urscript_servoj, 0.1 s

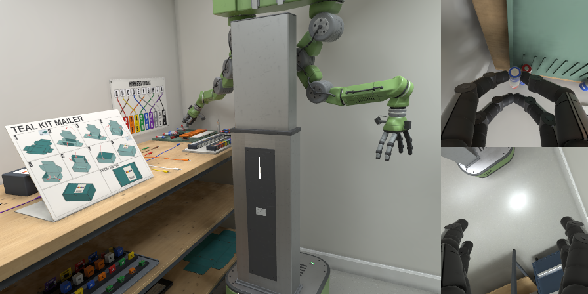R joints 98 -45 66 76 138 122 67, 40 -478 37, 0 0 -100, 89 -46 0, 126, tips 18 -74 147, 18 74 147, -18 74 147, -18 -74 147. L joints 57 35 13 34 -15 -53 -21, 382 830 59, 3 70 -72, -98 -10 -14, 12, tips 18 14 146, 18 -14 146, -18 -6 145, -18 4 145. Torso joints 816. Base. Camera -1335 -569 370, 82 54 -22, 54 -84 -5
servoj([1.7140, -0.7790, 1.1605, 1.3334, 2.4077, 2.1271, 1.1770]) # right
rq_move(0) # right
set_thumb([0.018, -0.074, 0.147]) # right
set_index([0.018, 0.074, 0.147]) # right
set_middle([-0.018, 0.074, 0.147]) # right
set_ring([-0.018, -0.074, 0.147]) # right
servoj([1.0017, 0.6083, 0.2258, 0.6006, -0.2592, -0.9302, -0.3609]) # left
rq_move(231) # left
set_thumb([0.018, 0.014, 0.146]) # left
set_index([0.018, -0.014, 0.146]) # left
set_middle([-0.018, -0.006, 0.145]) # left
set_ring([-0.018, 0.004, 0.145]) # left
set_torso([0.816])
set_base([0.000, 0.000, 0.0000])

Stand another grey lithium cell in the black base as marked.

servoj([1.7145, -0.7775, 1.1600, 1.3321, 2.4079, 2.1269, 1.1767]) # right
servoj([1.0020, 0.5105, 0.3568, 0.6752, -0.1005, -1.1067, -0.4003]) # left
rq_move(255) # left
set_thumb([0.018, 0.000, 0.139]) # left
set_index([0.018, 0.007, 0.136]) # left
set_middle([-0.018, 0.014, 0.134]) # left
set_ring([-0.018, -0.015, 0.134]) # left
set_base([0.000, 0.000, -0.0002])
